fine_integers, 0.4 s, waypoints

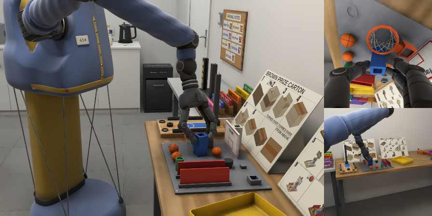R 844 -198 67, 39 -27 -88, 56 83 0, 36, tips 0 -30 176, 15 28 178, -15 28 178. Base. Camera 1294 -1224 534, -49 82 -31, 86 52 2
84449,-19845,6724,7859,25450,-1994,3556,0,-2979,17632,1517,2827,17797,-1517,2829,17790,0,0,0

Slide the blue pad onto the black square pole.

84435,-19893,7336,7860,25451,-1997,1733,0,-852,16863,1517,1187,17268,-1517,1189,17261,2,-4,1
